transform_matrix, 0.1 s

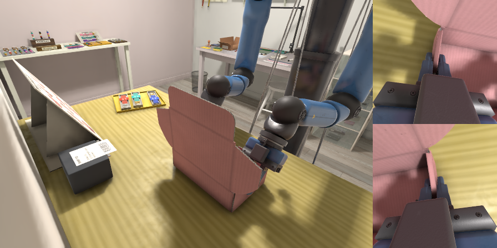R 581 -105 49, 59 -2 -80, -4 -100 0, 13. L 591 124 52, 59 -3 -81, -4 -100 1, 13. Base. Camera 972 285 467, -60 -61 -51, -72 70 2
right matrix: 0.804 -0.036 0.594 0.581 -0.031 -0.999 -0.020 -0.105 0.594 -0.003 -0.804 0.049; gripper: 0.013
left matrix: 0.805 -0.043 0.592 0.591 -0.031 -0.999 -0.031 0.124 0.592 0.007 -0.806 0.052; gripper: 0.013
base: 0.000 0.000 0.000

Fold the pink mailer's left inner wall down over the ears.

right matrix: 0.809 -0.036 0.587 0.581 -0.032 -0.999 -0.018 -0.105 0.587 -0.005 -0.809 0.035; gripper: 0.028
left matrix: 0.815 -0.043 0.578 0.592 -0.034 -0.999 -0.027 0.123 0.579 0.003 -0.816 0.043; gripper: 0.028
